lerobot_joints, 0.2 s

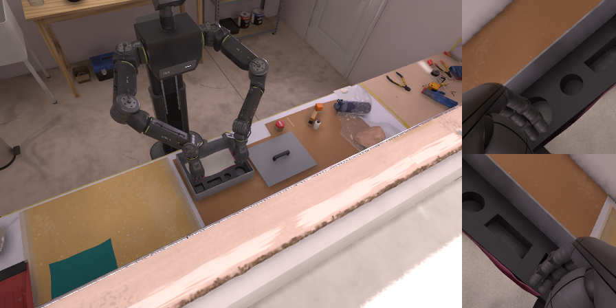R joints 90 26 -122 82 77 -49 68, 564 -113 83, -33 4 -94, 94 -1 -33, 25, tips 13 21 104, 18 58 105, 3 58 105, -11 59 102, -24 60 92. L joints 81 25 -107 75 75 -53 56, 578 87 84, -34 -7 -94, -94 8 34, 25, tips 13 -21 104, 18 -58 105, 3 -58 105, -11 -58 102, -23 -60 92. Torso joints 837. Base. Camera 1190 -386 1248, -46 33 -83, 50 86 7
{"right_j1.pos": 90.1, "right_j2.pos": 25.6, "right_j3.pos": -121.5, "right_j4.pos": 81.9, "right_j5.pos": 76.6, "right_j6.pos": -48.5, "right_j7.pos": 67.8, "right_grip.pos": 31, "right_thumb_x.pos": 12.8, "right_thumb_y.pos": 20.5, "right_thumb_z.pos": 104.3, "right_index_x.pos": 17.5, "right_index_y.pos": 57.7, "right_index_z.pos": 104.9, "right_middle_x.pos": 3.3, "right_middle_y.pos": 58.1, "right_middle_z.pos": 105.1, "right_ring_x.pos": -10.6, "right_ring_y.pos": 58.6, "right_ring_z.pos": 101.8, "right_little_x.pos": -23.5, "right_little_y.pos": 60.1, "right_little_z.pos": 91.5, "left_j1.pos": 81.2, "left_j2.pos": 25.1, "left_j3.pos": -107.1, "left_j4.pos": 75.5, "left_j5.pos": 75.1, "left_j6.pos": -52.8, "left_j7.pos": 55.9, "left_grip.pos": 30, "left_thumb_x.pos": 12.9, "left_thumb_y.pos": -20.8, "left_thumb_z.pos": 104.5, "left_index_x.pos": 17.8, "left_index_y.pos": -57.9, "left_index_z.pos": 105.5, "left_middle_x.pos": 3.1, "left_middle_y.pos": -58.0, "left_middle_z.pos": 105.0, "left_ring_x.pos": -10.7, "left_ring_y.pos": -58.2, "left_ring_z.pos": 102.2, "left_little_x.pos": -23.4, "left_little_y.pos": -60.2, "left_little_z.pos": 91.6, "t1.pos": 836.5, "forward.pos": 0.0, "left.pos": 0.0, "turn_left.pos": 0.0}

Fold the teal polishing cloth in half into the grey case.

{"right_j1.pos": 92.5, "right_j2.pos": 26.3, "right_j3.pos": -122.8, "right_j4.pos": 85.1, "right_j5.pos": 72.6, "right_j6.pos": -47.4, "right_j7.pos": 71.9, "right_grip.pos": 34, "right_thumb_x.pos": 12.8, "right_thumb_y.pos": 19.0, "right_thumb_z.pos": 104.3, "right_index_x.pos": 17.5, "right_index_y.pos": 59.7, "right_index_z.pos": 105.0, "right_middle_x.pos": 3.3, "right_middle_y.pos": 59.7, "right_middle_z.pos": 105.0, "right_ring_x.pos": -10.6, "right_ring_y.pos": 60.5, "right_ring_z.pos": 101.8, "right_little_x.pos": -23.5, "right_little_y.pos": 62.1, "right_little_z.pos": 91.5, "left_j1.pos": 82.8, "left_j2.pos": 26.6, "left_j3.pos": -107.7, "left_j4.pos": 80.0, "left_j5.pos": 69.7, "left_j6.pos": -52.1, "left_j7.pos": 61.2, "left_grip.pos": 35, "left_thumb_x.pos": 12.9, "left_thumb_y.pos": -18.8, "left_thumb_z.pos": 104.5, "left_index_x.pos": 17.8, "left_index_y.pos": -58.9, "left_index_z.pos": 105.4, "left_middle_x.pos": 3.1, "left_middle_y.pos": -59.5, "left_middle_z.pos": 105.0, "left_ring_x.pos": -10.7, "left_ring_y.pos": -60.1, "left_ring_z.pos": 102.2, "left_little_x.pos": -23.4, "left_little_y.pos": -62.2, "left_little_z.pos": 91.6, "t1.pos": 837.3, "forward.pos": 0.0, "left.pos": 0.0, "turn_left.pos": 0.0}
